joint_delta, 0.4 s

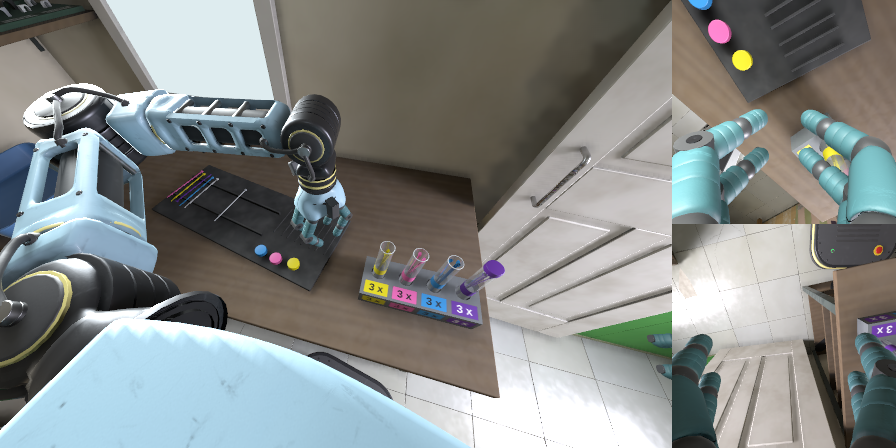R joints 24 125 -18 126 -58 80 110, 327 -385 251, 0 0 -100, 0 100 0, 112, tips 19 -66 131, 19 66 131, -19 66 131, -19 -66 131. L joints 100 60 -91 134 -81 91 45, 345 173 185, 1 -1 -100, 88 -48 1, 26, tips 18 21 131, 19 -21 131, -19 -21 131, -19 21 131. Torso joints 655. Base. Head 26 53. Camera 119 32 566, 53 26 -80, 44 -90 0

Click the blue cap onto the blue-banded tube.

R497500502500499500501500 L433806462560400480332499t500500500i500499500m500499500r500501500 B500500500
